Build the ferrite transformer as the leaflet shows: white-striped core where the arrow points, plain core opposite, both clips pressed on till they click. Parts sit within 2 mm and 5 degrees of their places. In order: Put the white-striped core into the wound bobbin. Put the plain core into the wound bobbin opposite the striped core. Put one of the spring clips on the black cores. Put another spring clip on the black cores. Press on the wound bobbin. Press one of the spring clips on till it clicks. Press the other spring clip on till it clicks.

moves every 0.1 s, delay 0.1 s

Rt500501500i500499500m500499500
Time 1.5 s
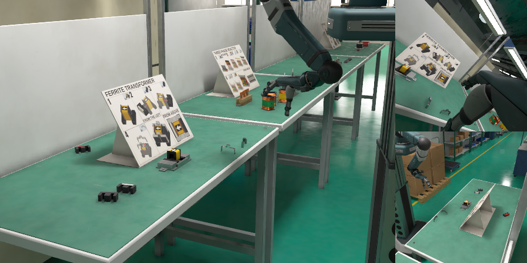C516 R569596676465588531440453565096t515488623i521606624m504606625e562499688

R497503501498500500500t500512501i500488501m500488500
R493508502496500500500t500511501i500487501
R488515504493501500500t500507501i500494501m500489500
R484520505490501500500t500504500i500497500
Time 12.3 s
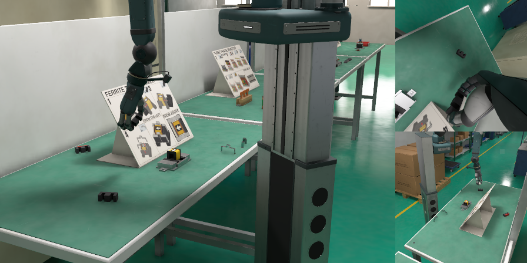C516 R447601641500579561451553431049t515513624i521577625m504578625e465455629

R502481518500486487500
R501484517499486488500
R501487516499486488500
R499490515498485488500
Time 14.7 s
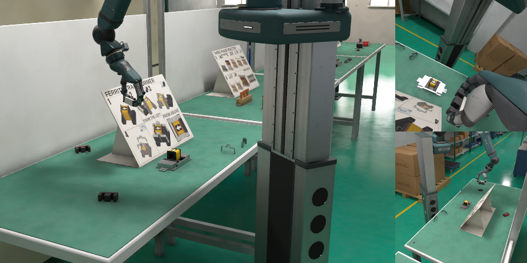C516 R443589664497597522575517436049t515513624i521577625m504578625e468462645

hold
B493500505
B480500514
B465499524
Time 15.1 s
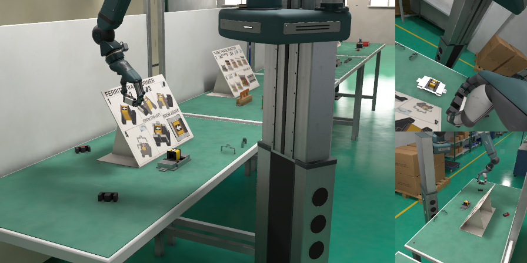C516 R443589663497597522575517436049t515513624i521577625m504578625e469462645

R504498501500500501500 B453499533
B445498539
B440498543
B438497543
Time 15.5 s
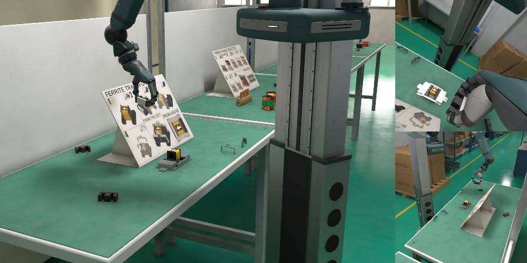C516 R456589662495597522580517443049t515513624i521577625m504578625e483462646

R500500500 B440498541
B446498536
B455499530
B468499522
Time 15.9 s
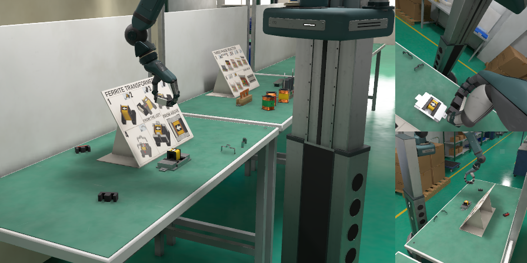C516 R471589662492597521586517452049t515513624i521577625m504578625e501462649

B483499512
R498500500
hold
hold
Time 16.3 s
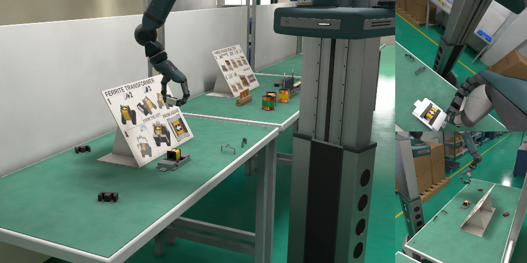C516 R479589663491597521589517457049t515513624i521577625m504578625e508462651

hold
hold
hold
hold
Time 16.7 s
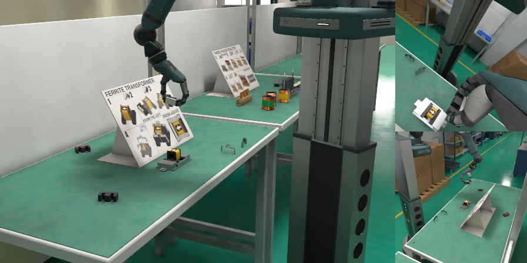C516 R479589663491597521589517457049t515513624i521577625m504578625e508462651

hold
hold
B500500500
R500504500e500504500
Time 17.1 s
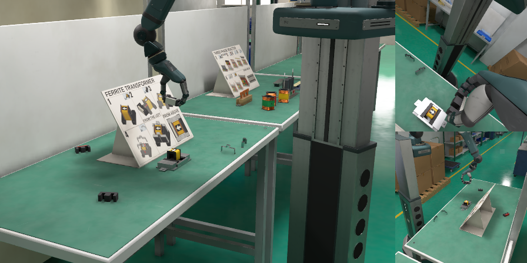C516 R479589663491597521589517457049t515513624i521577625m504578625e507462651

R500511500e500511500
R500518500e500518500
R500523500e499523500
R500525500e499525500
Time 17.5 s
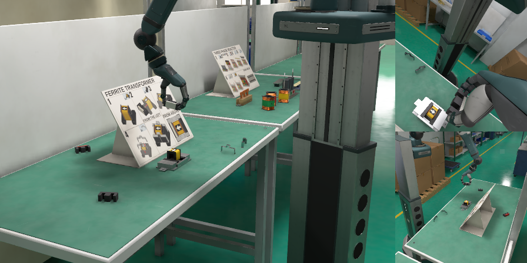C516 R478593663491597521589517457049t515513624i521577625m504578625e507466651

R500524500e500524500
R500522500e500522500
R500520500e500520500
R500519500e500519500
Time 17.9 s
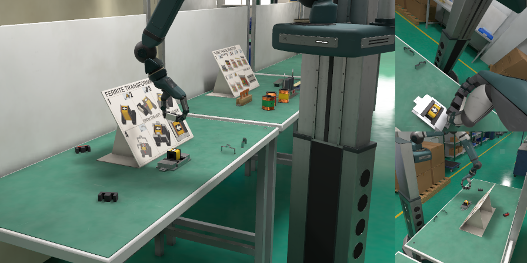C516 R479604663491597521589517457049t515513624i521577625m504578625e507477651

R500519500e500519500
R500518500e500519500
R500518500e501519500
R500516500e502517500
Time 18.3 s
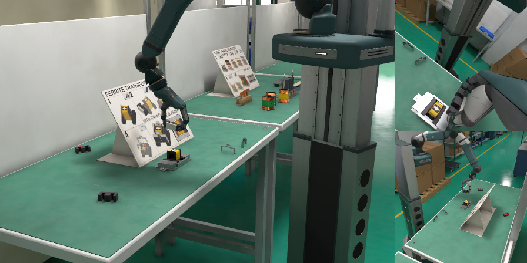C516 R478612663491597521589517457049t515513624i521577625m504578625e507485651

R500509500
hold
hold
hold
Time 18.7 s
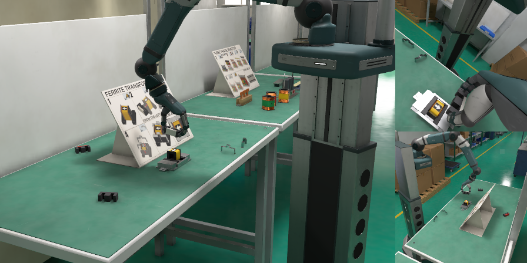C516 R478616663491597521589517457049t515513624i521577625m504578625e507489651

hold
hold
R497506498500500497500
R493513497499500493500
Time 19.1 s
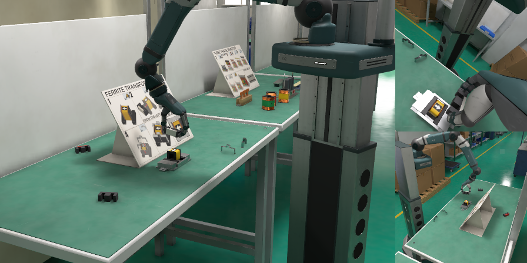C516 R478617663491597521589517457049t515513624i521577625m504578625e507489651

R488521495499500489500t503528495
R486526495499500488500
R491529496500500492500
R497528498500500497500
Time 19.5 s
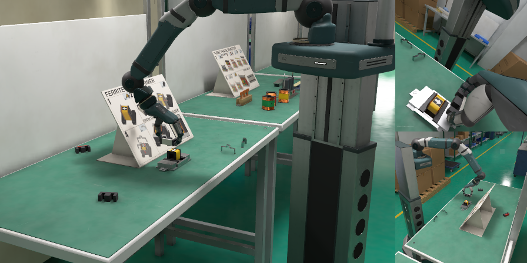C516 R474626661507598519590502457049t515513624i521577625m504578625e504507650

R500525501
R501521504
R502516504
R502511503500500500500
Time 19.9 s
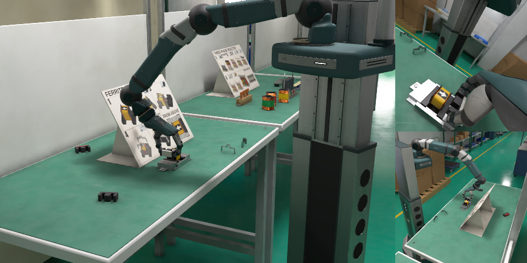C516 R474636662508598519590501456049t515513625i521577625m504578625e504521650

hold
hold
hold
R500500500
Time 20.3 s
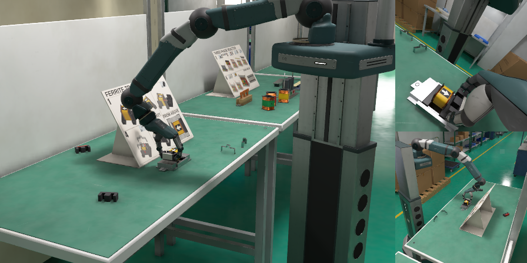C516 R475638662508598519590501456049t515513625i521577625m504578625e505524650

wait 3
R500501500
R499503500500499501500
R499504500
R500504501
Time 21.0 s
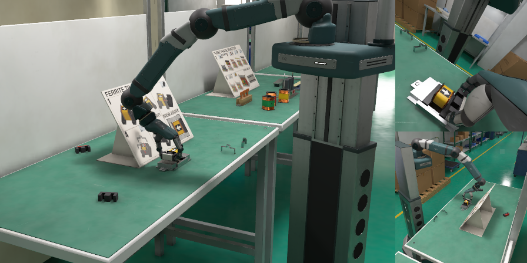C516 R474639662508598518590501457049t515513625i521577625m504578625e505525650

R501504502500500500500
R501504503
R502503503499500500500
R502501504
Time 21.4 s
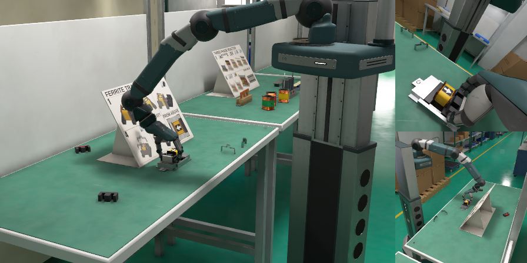C516 R474641663507598518590501457049t515513625i521577625m504578625e505527651

R502501505
R503501505500501500500
R503501505500501500500
R503501505
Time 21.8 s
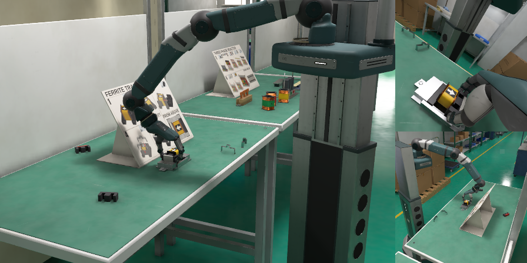C516 R475641665507598517590501456049t515513625i521577625m504578625e505527652

R503501505499500500500
R503501505
R502501504
R502501503500501500500t501528494i500482497
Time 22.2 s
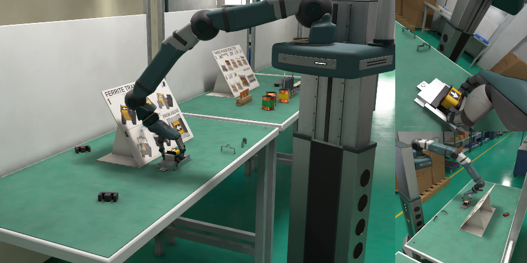C516 R477641667507598516590500455049t515513625i521577625m504578625e506526654

hold
R501501501
hold
hold
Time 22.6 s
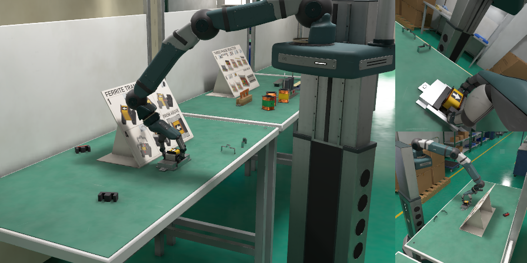C516 R477641668507598516589501455049t514513624i521577626m504578625e506526655

hold
hold
R500500500
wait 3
R500500500
Rt503528494
hold
hold
Rt502520497i499487498m500493498
Rt500506500i500496500m500498500
Rt500499500i500501500m500501500
Rt500497500i500503500m500503500
Rt500496500i500506500m500505500
Rt500493500i500509500m500509500
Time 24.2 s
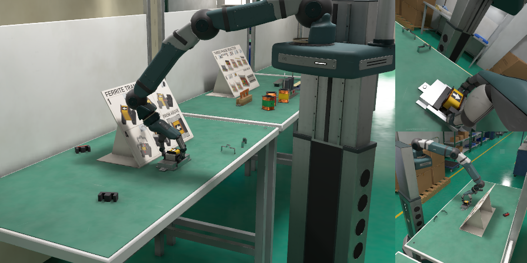C516 R477641668508598516589500455054t515510625i521580626m504580626e506526655

Rt500496500i500506500m500506500
hold
Rt501501500
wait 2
R500490500t500495500i500505500m500505500
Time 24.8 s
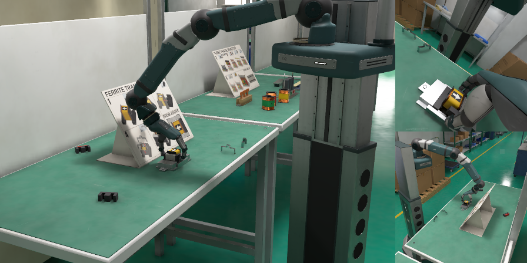C516 R477641668507598516589500455065t515507625i521587626m504587626e506526655

R500479499501501501500
R499469497504503502500
R498464495507507504500
R496468492510510506500
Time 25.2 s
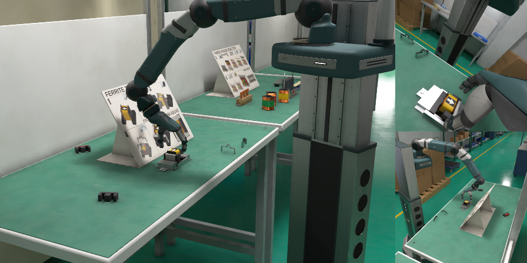C516 R477631667506598519588504452074t515502625i521591626m504592626e505516654

R495477491511512507500
R495486490511513507500
R494491490511513508500
R494495490510514508500
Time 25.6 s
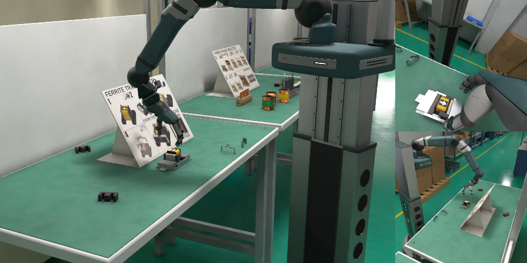C516 R474622664500594535577522440075t515502625i521592626m504592626e505500651

R495498490509514508500
R495499489508514509500
R493499489508514510500
R493499490507515509500
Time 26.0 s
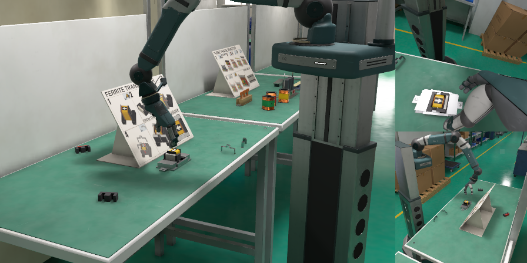C516 R471621659497588547559540430075t515502625i521592626m504592626e505494646

R492499490506515509500
R491500490505515510500
R490500489505515510500
R490500489504516510500
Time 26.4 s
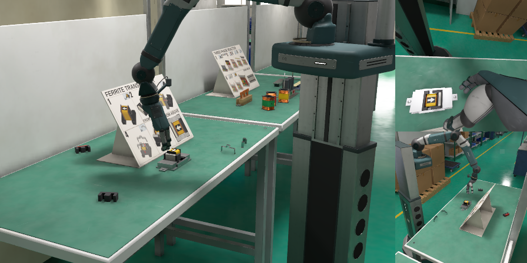C516 R468621655497583556536553423075t515502625i521592626m504592626e506490642

R489500489503516510500
R489500489502516510500
R488500488501516510500
R486500488501516510500
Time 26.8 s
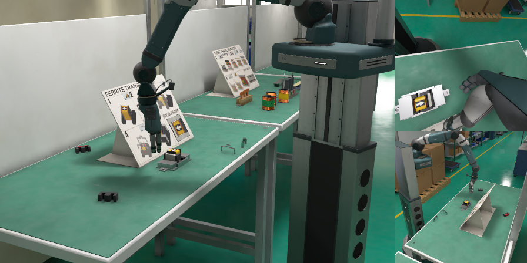C516 R463621650499580560508560420075t515502625i521592626m504592626e506488639

R486500487500516510500
R485500487499516511500
R485500487499515511500
R485500486498515510500
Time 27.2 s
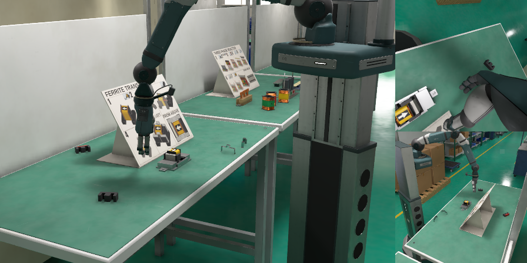C516 R457621645502580560480559421075t515502625i521592626m504592626e506487636

R485500485497516510500
R486500485496516510500
R487500485495516509500
R487500484495516509500
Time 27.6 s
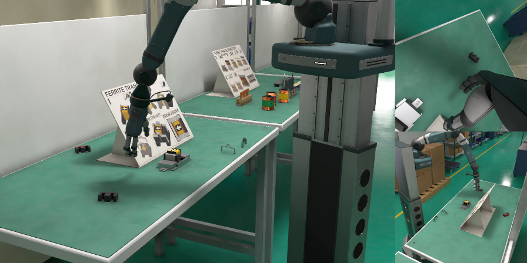C516 R451621639504583555455550426075t515502625i521592626m504592626e506487634

R487501483494516509500
R488502483493516508500
R488503483493516507500
R489504482492516507500
